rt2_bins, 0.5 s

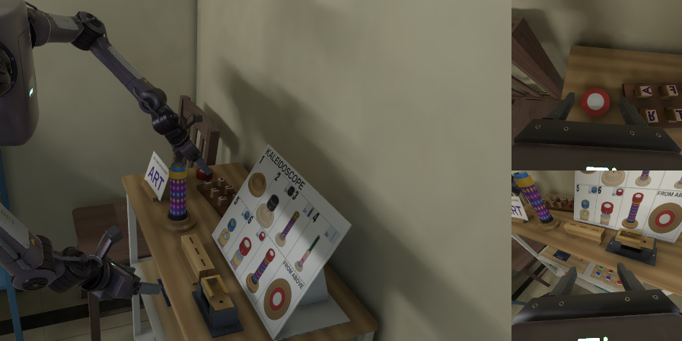R 349 -270 92, 65 50 -57, 60 -80 0, 76. L 583 375 45, 61 8 -79, 14 -99 0, 82. Base. Camera 321 -1209 818, 24 87 -44, 97 -24 6

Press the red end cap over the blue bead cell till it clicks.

0 128 128 128 128 128 128 80 131 129 111 128 128 128 65 128 128 128
